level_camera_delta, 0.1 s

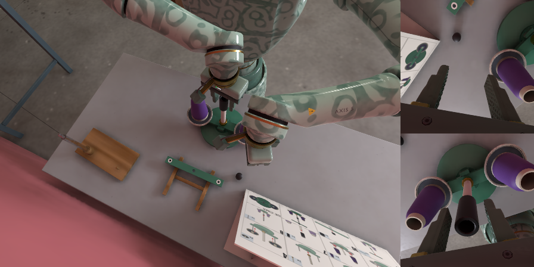R 25 562 317, 2 100 0, -83 2 56, 46. L 88 560 167, -1 100 0, -1 0 100, 51. Base. Camera 748, -7 93 37, 100 8 0

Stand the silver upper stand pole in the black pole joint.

R499494501 L500500500 B500500500
